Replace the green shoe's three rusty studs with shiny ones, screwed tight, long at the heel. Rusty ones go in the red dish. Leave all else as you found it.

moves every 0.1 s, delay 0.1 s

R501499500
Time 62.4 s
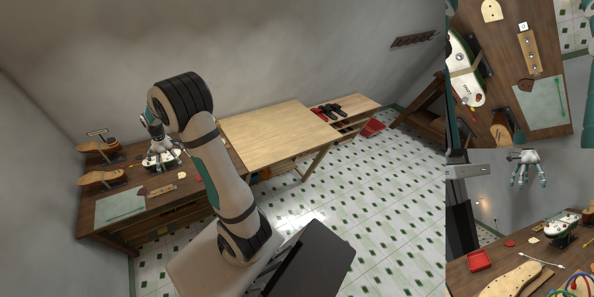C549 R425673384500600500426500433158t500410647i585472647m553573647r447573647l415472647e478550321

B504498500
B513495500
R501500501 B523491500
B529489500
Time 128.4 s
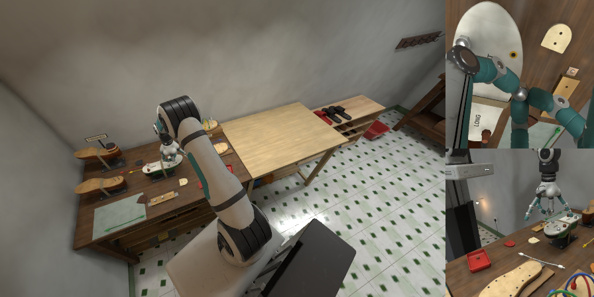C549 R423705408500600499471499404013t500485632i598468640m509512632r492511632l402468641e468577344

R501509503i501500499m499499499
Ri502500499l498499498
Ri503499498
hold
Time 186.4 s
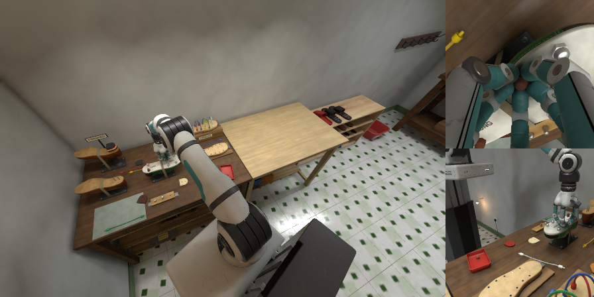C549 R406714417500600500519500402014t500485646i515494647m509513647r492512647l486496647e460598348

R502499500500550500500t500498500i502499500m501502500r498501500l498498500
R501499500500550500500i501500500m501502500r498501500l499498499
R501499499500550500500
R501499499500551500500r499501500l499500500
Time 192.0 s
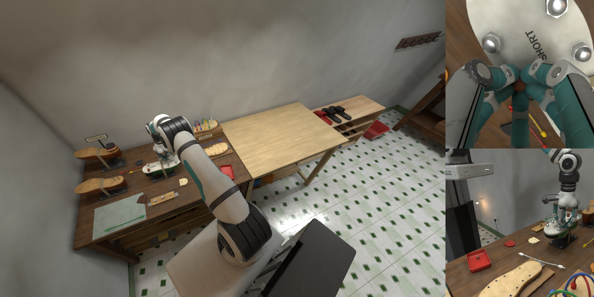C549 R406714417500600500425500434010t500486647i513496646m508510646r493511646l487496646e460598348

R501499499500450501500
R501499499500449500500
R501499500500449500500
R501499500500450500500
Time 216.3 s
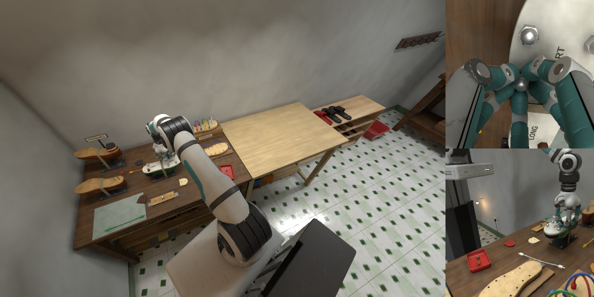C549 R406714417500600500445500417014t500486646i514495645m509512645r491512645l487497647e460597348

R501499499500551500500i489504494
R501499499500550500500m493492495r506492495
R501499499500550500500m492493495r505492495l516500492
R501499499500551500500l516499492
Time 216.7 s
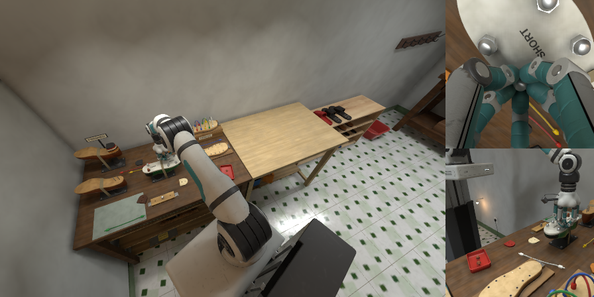C549 R406714417500600501402500479012t500486646i513495645m509511645r492511645l487498646e460598348

R501499499500551501500
R501499499500551501500
R501499499499551500500
R501499499499551500500
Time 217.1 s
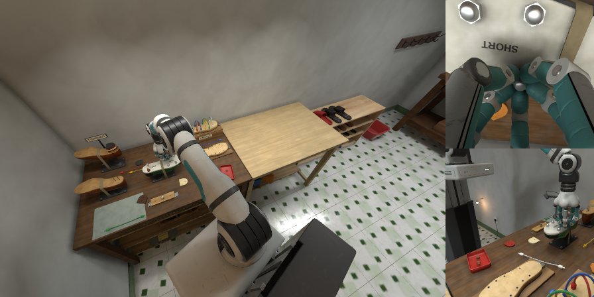C549 R406714417500600501416500554012t500486646i513495645m509511645r492511645l487498647e460598348

R500499499500551500500m492493494r504491495l516498491
R500499499500550501500
R500499499500550501500
R500499499500551500500
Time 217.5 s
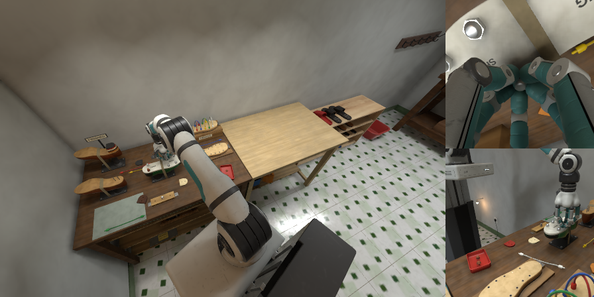C549 R406714417500600500478500597011t500486646i513495645m508511645r491511645l487497646e460598348

R500499499500551500500
R500499499500551501500
R500498499501551501500
R500498500501551500500
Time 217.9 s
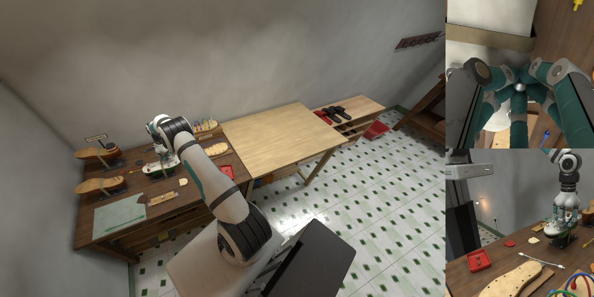C549 R406714417500600500553500585011t500486646i513496645m508511645r491511645l487497646e460598348

R500499500500551500500
R500498500500550501500m493493495r505492495l517498491
R500498500500550501500
R500498500501551500500
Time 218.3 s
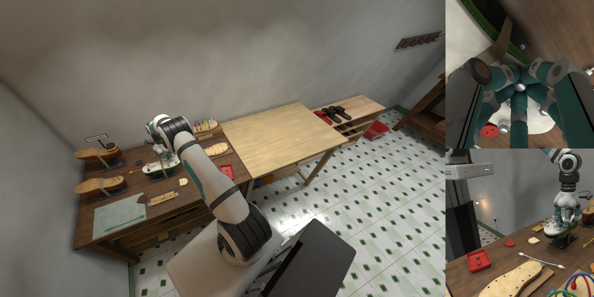C549 R406714417500600500597500524012t500486646i513496645m508511645r491511645l487497646e460598348

R501498500501551500500
R501498500500551500500
R501498500500546500500
R501498500500527500500t499508495i489503494m492493494l514504491
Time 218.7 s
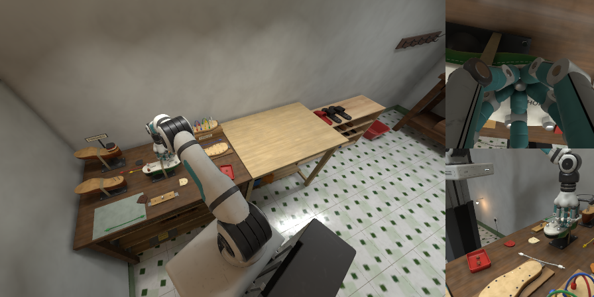C549 R406714417500600500586500449012t500487646i513496645m508512645r491511645l490492646e460598348

Rr506492495l512507492
Rt499506496i491502496m494494496r505494496l510507494
R501498499501500500500t499505497i494501497m496495497r504495497l508506495
Rl509507495
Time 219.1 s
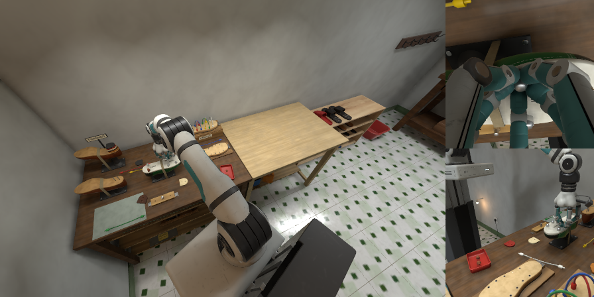C549 R406714417500600500577500437012t500487645i513496646m508512645r491511645l490493646e460598348

Ri493500496l509508494
Rt500503498i495500497m497496497r503496497l506506496
Rt500501499i499500499m499499499r501499499l502501498
Rt500499500i501500500m500501500r499500500l500499500
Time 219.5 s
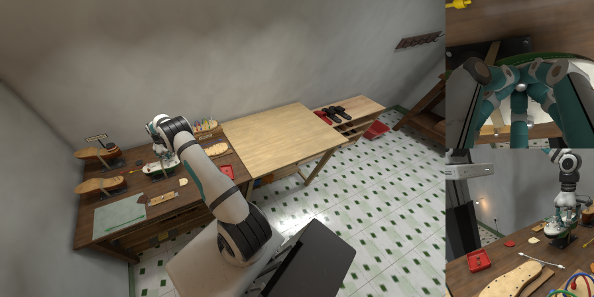C549 R406714417500600500577500437013t500486645i514495646m509512646r491512646l489493646e460597348

R502498500500499500500r499500500l499500500
R502498500500494500500t500499500i501500500m500501500r499501500l499500500
R501499500500476500500t500499500m501501500
R501499499500458500500t500498500i502500500m501501500r499502500l499500499
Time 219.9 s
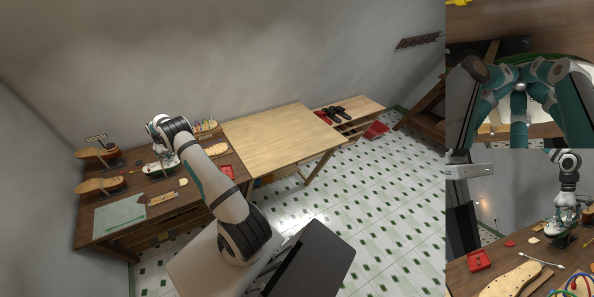C549 R406714417500600500587500451016t500485646i515495646m509514646r489513646l488492647e460598348

R501499499500451500500t500499500l499500499
R501499500499450500500r500501500
R501499500499449500500i501499500r501500500l498500500
R502499499500449501500t500499500l496501500
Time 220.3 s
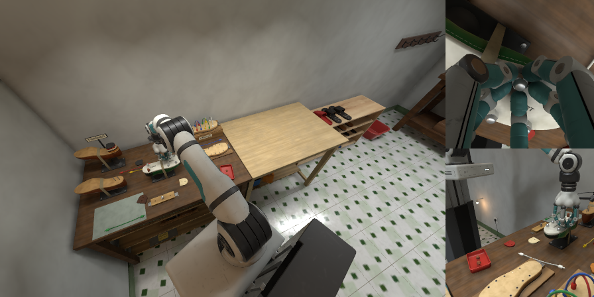C549 R406714417500600500597500525018t500483646i516495646m510514646r489514646l486492646e460598348

R502499499500449501500t500498501i501499501m501501501r500501501l496502501
R501499500500449500500
R501500500500450500500
R501499499500450500500
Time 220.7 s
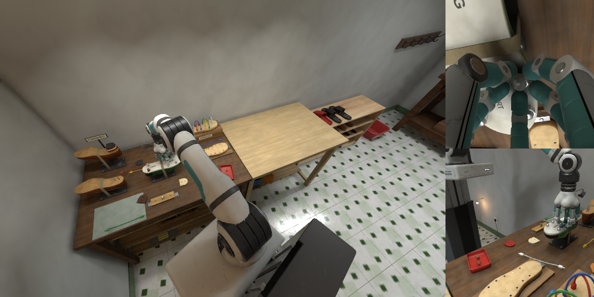C549 R406714417500600500552500586020t500482647i518494647m510515647r489515647l483494647e460598348

R501499499500449500500
R501499500500449500500
R501499500500449500500
R501498500500450500500m501500500
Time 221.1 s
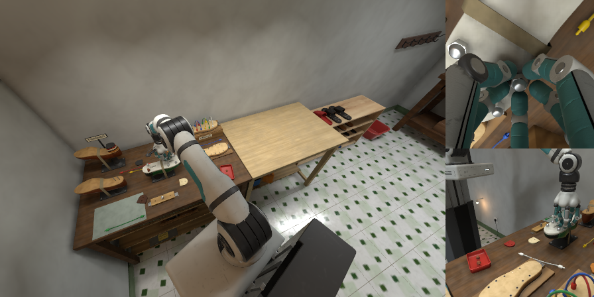C549 R406714417500600500476500597021t500482647i518494647m510515647r489515647l482494647e460598348

R501499499500450500500
R501499499500449500500
R501499499500449500500
R501499500500449500500
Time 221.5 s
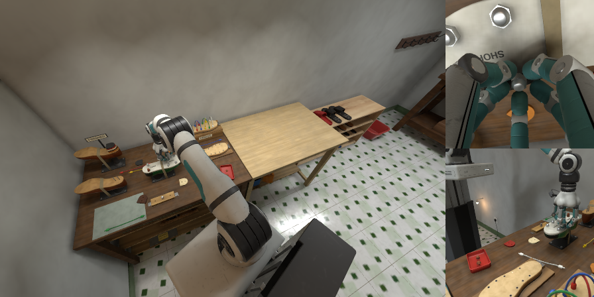C549 R406714417500600500415500553021t500482647i518494647m511515647r489515647l482494647e460598348

R502499500500450500500
R502499500500450500500
R501498499500449500500
R501499499500449500500
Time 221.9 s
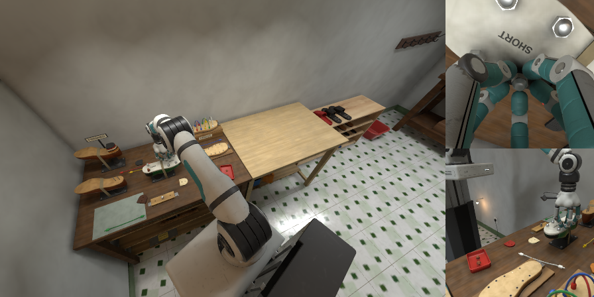C549 R406714417500600500402500478021t500482647i518494647m511515647r489515647l482494647e460598348

R501499500500449500500
R501499500500450500500
R501499499500450500500
R501499499500449500500
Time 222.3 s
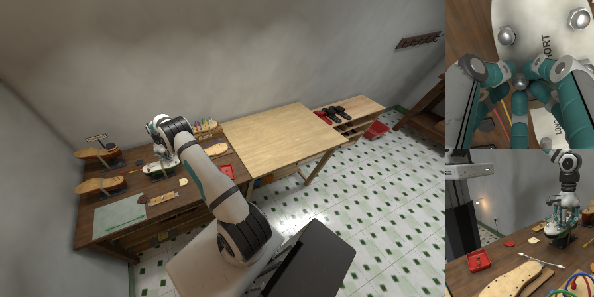C549 R406714417500600500446500416021t500482647i518494647m511515647r489515647l482494647e460598348

R501499500500449500500
R501499500500449500500
R502499499500450500500
R502499499500456501500t500503500i497501500m498498500r502498500l502501500
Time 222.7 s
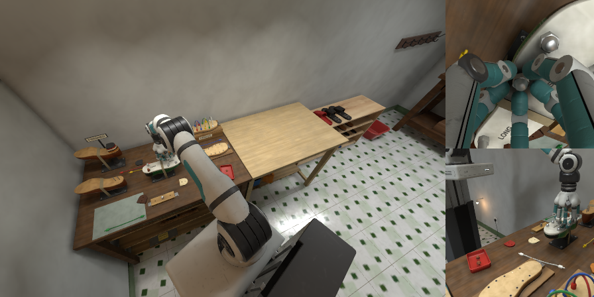C549 R406714417501600500521500402021t500482647i518494647m511515647r489515647l482494647e460598348

R501499500500475501500t500505500i495502500m497496500r503496500l505502500
R501499500t500505500i495502500m497496500r503496500
Rt500505500i494502500m497496500r503495500l505502500
R501500499500508500500t500500499i500500499m499499499r502497499l505502499
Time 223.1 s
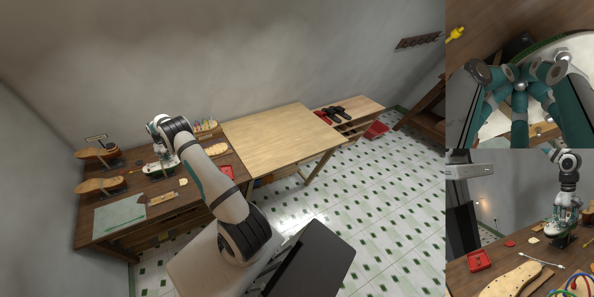C549 R406714417500600500542500409014t500486647i514496648m509513648r491512648l486495647e460597348

R501501499500527500500t500503498i495501497m497496497r503496497l504502497
R501501499500543500500t500507496i490504494m494491494r506492494l509503494
R501500499500550500500t500511494i485506491m491488492r507489492l512504492
R501500499500552500500i485507491m491488492r508488492l513503492
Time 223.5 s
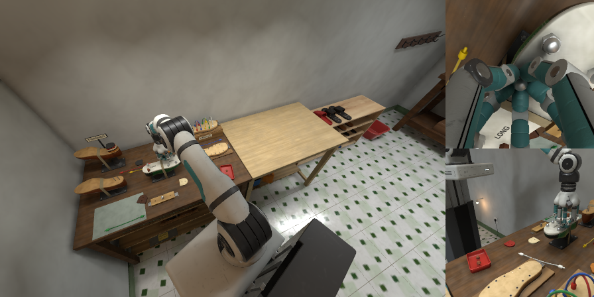C549 R406714417500600500487500401011t500486647i513495647m508512647r493511646l488496646e460598348

R501499499500551500500
R501499499500550500500
R501499499500551501500
R501499499500551501500
